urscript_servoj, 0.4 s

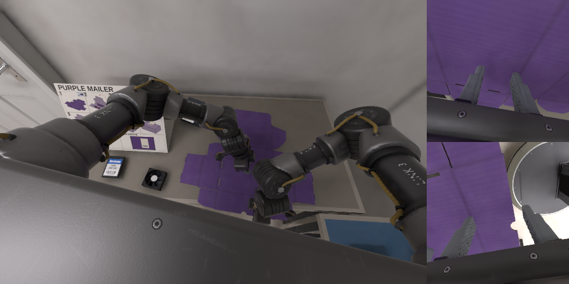R joints 69 5 -127 121 -68 -42 112, 272 -112 840, 8 1 -100, -99 -7 -8, 71. L joints 66 6 -106 87 -45 -18 74, 431 -60 847, 2 -39 -92, 100 6 0, 40. Torso joints 870. Base. Camera 115 16 1549, 49 12 -86, 24 -97 0
servoj([1.2047, 0.0898, -2.2235, 2.1197, -1.1910, -0.7370, 1.9597]) # right
rq_move(90) # right
servoj([1.1453, 0.1117, -1.8549, 1.5142, -0.7875, -0.3197, 1.2996]) # left
rq_move(163) # left
set_torso([0.870])
set_base([0.000, 0.000, 0.0000])

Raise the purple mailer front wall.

servoj([1.2017, 0.0910, -2.2240, 2.1166, -1.1882, -0.7379, 1.9550]) # right
servoj([1.1049, 0.0749, -1.8621, 1.4373, -0.7295, -0.3176, 1.2572]) # left
set_torso([0.871])
set_base([0.000, 0.000, -0.0001])
